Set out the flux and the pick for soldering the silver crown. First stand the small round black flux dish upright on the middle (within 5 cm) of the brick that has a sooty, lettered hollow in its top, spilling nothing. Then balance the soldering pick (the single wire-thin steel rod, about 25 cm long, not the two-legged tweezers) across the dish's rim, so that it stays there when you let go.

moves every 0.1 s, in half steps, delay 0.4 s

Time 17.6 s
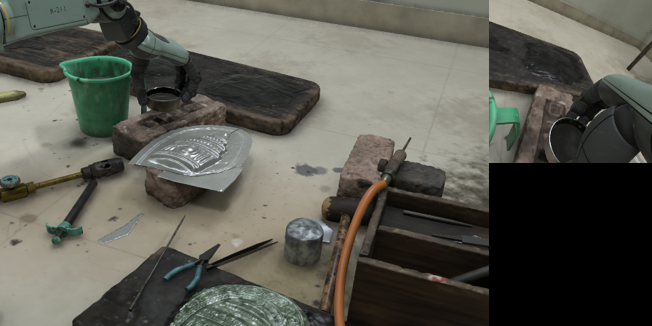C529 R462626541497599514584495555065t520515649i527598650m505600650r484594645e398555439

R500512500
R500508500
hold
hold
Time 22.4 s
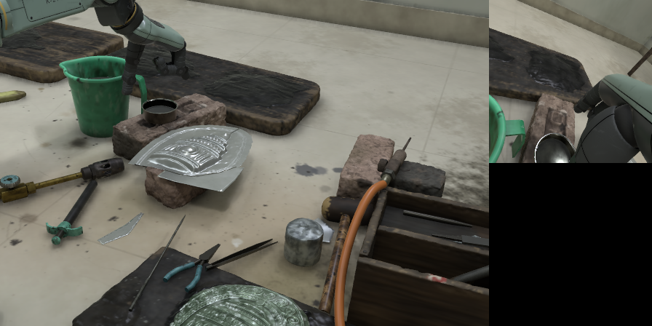C529 R460619542497599514582494557077t520492648i520623649m508553590r487548580e397555440

R510504431496462501500t500510495i500490500
R510506434497462500500t501511487i500490494
R507506437497462500500t501510484i500490488
R507504439496462501500i502491484
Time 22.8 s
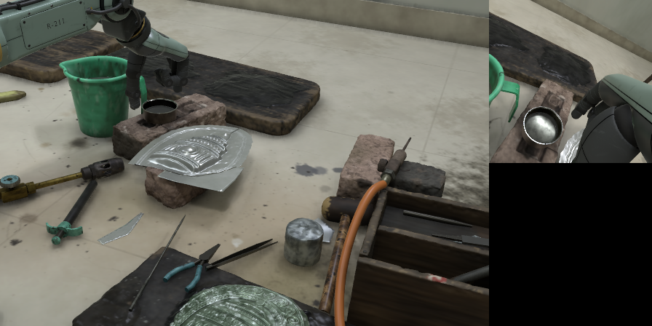C529 R462620527494599511567495574056t520506649i520610650m508553590r487548580e396563427

R508504441496464501500t501505492i502492486
R510504442497464500500t501507496i502491493
R508504444497462500500t501510498i502491498
R507504445496462501500t500509500i501490500
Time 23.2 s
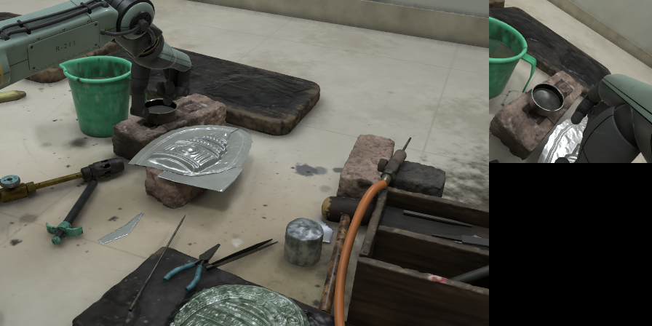C529 R463621512492599507543497590034t521520634i520595641m508553590r487548580e398566418

R507504445496462498500t500505500i500495500
R507506445496464498500t500503500i500495500
R507506445496464498500t500505500i500496500
R508504447497462500500t500497499i500497499m500500499
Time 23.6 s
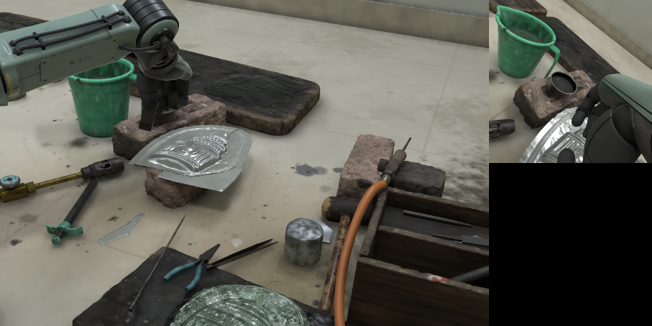C529 R465622499492600503515499599019t522529629i523583631m508553590r487548580e402566414

R508502447497462500500t500497499m500500499
R507504445496464498500t500501500i500499500m500500501
R505506444496464498500m500500501
R507506445497462497500t500504500
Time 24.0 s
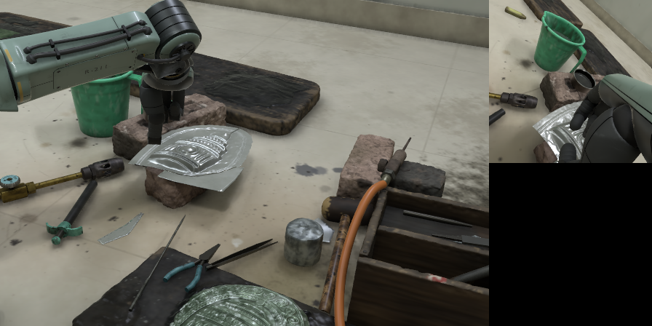C529 R466623485494600499483500599010t522535629i523576631m508552590r487548580e408565411

R507506445497462497500t500502499i500497499m500500499r500500499
R505510444497462497500t500500499i500499500m500500499r500500499
R505514444497462497500i500499500r500500501
R507518442497464497500t500501500i500501500m500500501r500500501
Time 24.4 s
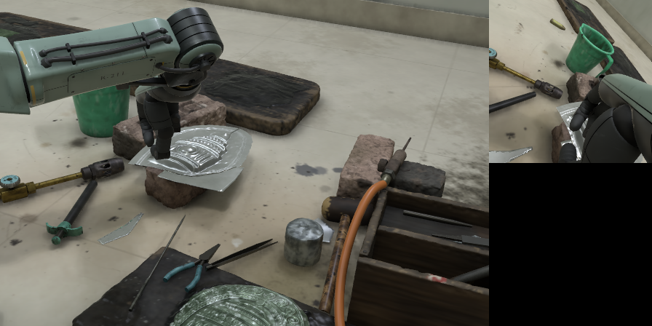C529 R468624473498600496456502590009t522536629i524575631m508552590r487548580e412563409

R507520439499464499500
R506526438497462497500
R506532438497462497500
R506538438497464497500
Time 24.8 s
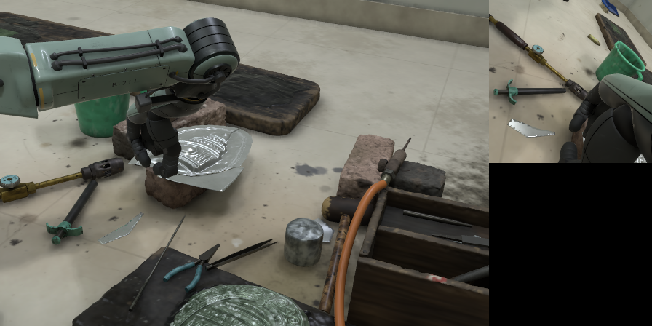C529 R469627460502600496432504573008t522536628i524574631m508552589r487548580e416561407

R507546437500466497500
R507554437500466497500
R507554445499474499500
R505544461499488499500
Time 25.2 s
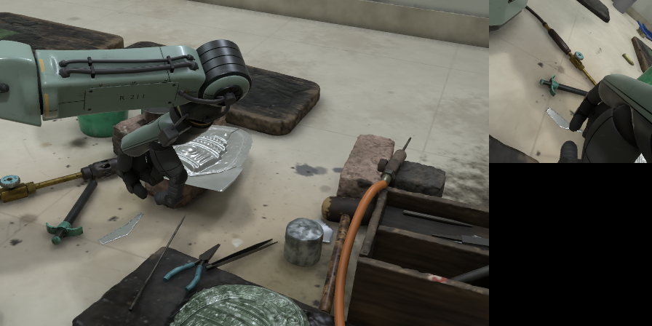C529 R470633448505600496416506554007t522537628i524575630m508552590r487548580e418560406

R502528476
R502512490
hold
R500500500
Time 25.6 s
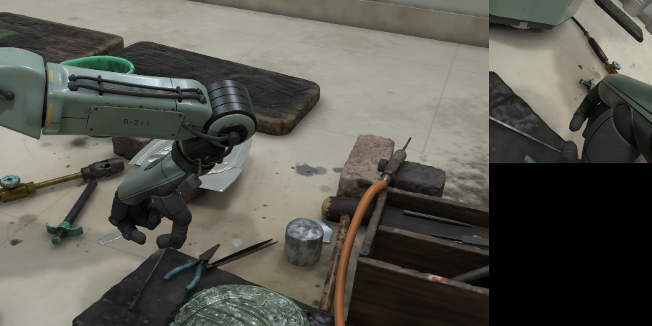C529 R472645435506600498406507534007t522537628i524575630m508552590r487548580e422558404

hold
R500502500i500499500
R503506500t500502499i500497499m500500498r500500498
R504508499499500499500t500501500i500499500m500501500r500500499
